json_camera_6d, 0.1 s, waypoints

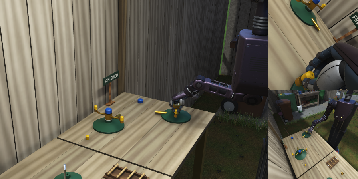R 225 110 1746, -5 88 47, -96 -16 21, 10, tips 14 28 104, 20 51 105, 4 50 104, -8 36 47, -18 35 43. Base. Camera 849, 3 -92 -38
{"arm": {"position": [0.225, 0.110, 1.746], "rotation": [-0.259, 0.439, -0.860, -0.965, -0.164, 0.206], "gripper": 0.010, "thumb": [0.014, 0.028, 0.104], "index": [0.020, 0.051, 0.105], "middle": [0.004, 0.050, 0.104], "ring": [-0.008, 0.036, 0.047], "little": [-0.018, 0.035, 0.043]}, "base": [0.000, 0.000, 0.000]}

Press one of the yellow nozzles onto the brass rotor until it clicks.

{"arm": {"position": [0.225, 0.121, 1.752], "rotation": [-0.258, 0.440, -0.860, -0.965, -0.161, 0.208], "gripper": 0.000, "thumb": [0.014, 0.046, 0.098], "index": [0.018, 0.040, 0.101], "middle": [0.005, 0.044, 0.101], "ring": [-0.008, 0.036, 0.047], "little": [-0.017, 0.034, 0.044]}, "base": [0.000, 0.000, 0.000]}
